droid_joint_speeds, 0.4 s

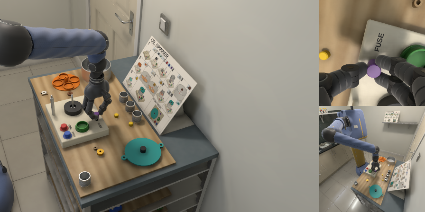R joints 91 31 -115 91 -65 0 -62, 802 -188 94, 0 0 -100, -85 -53 0, 10, tips 0 -17 176, 15 15 177, -15 15 178. Torso joints 901. Base. Camera 807 -1326 1141, 17 74 -65, 98 -14 11

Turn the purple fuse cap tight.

[-0.10, 0.04, 0.18, -0.01, -0.12, -0.08, 1.73, 1.00, 0.000, 0.000, 0.000, 0.000, 0.000, 0.000, 0.000, 0.000, 0.000, -0.003, 0.000, 0.000, 0.000]
